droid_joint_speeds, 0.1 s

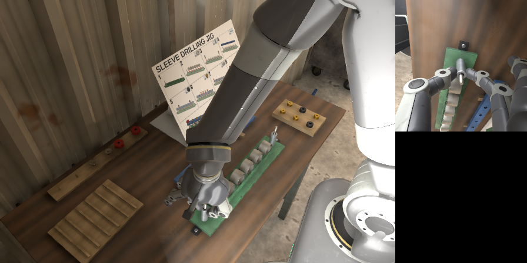R joints 7 19 14 143 -34 23 29, 392 15 80, 3 -8 -100, 100 -2 3, 13, tips 0 -19 175, 30 95 176, 0 17 177, -30 94 176. Torso joints 815. Base. Camera 217 410 816, 32 -62 -72, -88 -47 2

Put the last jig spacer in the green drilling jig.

[-0.02, 0.04, -0.03, -0.01, -0.04, -0.03, 0.05, 1.00, 0.000, 0.000, 0.000, 0.000, 0.000, 0.000, 0.000, 0.000, 0.000, 0.000, 0.000, 0.000, 0.000, 0.000, 0.000, 0.00]
